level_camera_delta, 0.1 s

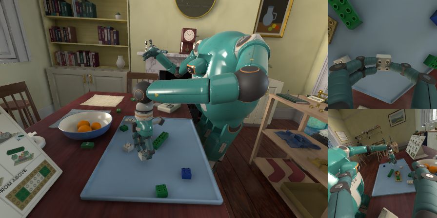R -55 52 1073, 13 11 -98, -95 28 -10, 126, tips 0 -75 146, 12 74 147, -12 74 147. L -56 373 482, 0 100 -1, 51 -1 -86, 25, tips 0 23 130, 12 -19 131, -12 -19 131. Base. Camera 427, 2 37 93, 100 -5 0

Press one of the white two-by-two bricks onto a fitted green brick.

R500500500 L497496527501480500485t500490495i500508496m500508496 B500500500
